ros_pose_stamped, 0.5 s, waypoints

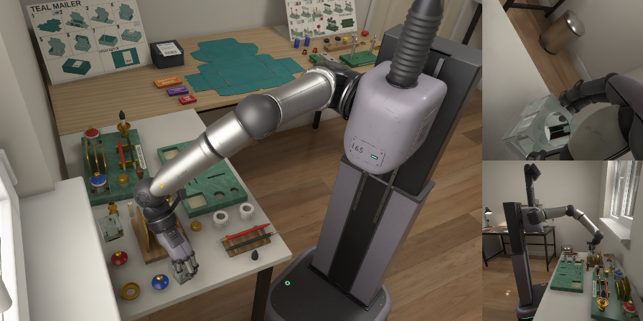R 532 -193 36, 1 0 -100, 9 100 0, 47, tips 13 7 105, 20 66 105, 5 66 105, -8 34 55. Base. Camera 880 254 854, -58 -49 -65, -68 73 6
pose: {position: {x: 0.5322, y: -0.1935, z: 0.0356}, orientation: {x: 0.043, y: 0.999, z: 0.000, w: 0.003}}
gripper: {position: 0.0468}
thumb: {thumb_x: 0.0126, thumb_y: 0.0067, thumb_z: 0.1048}
index: {index_x: 0.0198, index_y: 0.0660, index_z: 0.1054}
middle: {middle_x: 0.0051, middle_y: 0.0661, middle_z: 0.1053}
ring: {ring_x: -0.0085, ring_y: 0.0339, ring_z: 0.0550}
base: {forward: 0.0000, left: 0.0000, turn_left: 0.000}

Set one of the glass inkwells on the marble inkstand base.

pose: {position: {x: 0.5313, y: -0.1945, z: 0.0729}, orientation: {x: 0.052, y: 0.999, z: 0.001, w: 0.002}}
gripper: {position: 0.0299}
thumb: {thumb_x: 0.0137, thumb_y: 0.0287, thumb_z: 0.1017}
index: {index_x: 0.0188, index_y: 0.0548, index_z: 0.1032}
middle: {middle_x: 0.0052, middle_y: 0.0539, middle_z: 0.1022}
ring: {ring_x: -0.0085, ring_y: 0.0339, ring_z: 0.0512}
base: {forward: 0.0001, left: -0.0001, turn_left: 0.000}
